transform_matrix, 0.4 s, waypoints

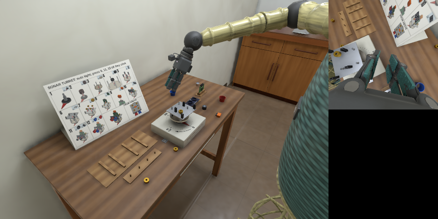R 698 -273 180, 21 44 -87, 73 -67 -16, 28. Base. Camera 239 427 648, 47 -65 -59, -81 -58 0
matrix: 0.655 0.727 0.209 0.698 0.601 -0.668 0.439 -0.273 0.458 -0.161 -0.874 0.180; gripper: 0.028
base: 0.000 0.000 0.000

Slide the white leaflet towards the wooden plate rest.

matrix: 0.543 0.829 0.133 0.791 0.499 -0.447 0.742 -0.306 0.675 -0.337 -0.657 0.157
base: 0.000 0.000 -0.001
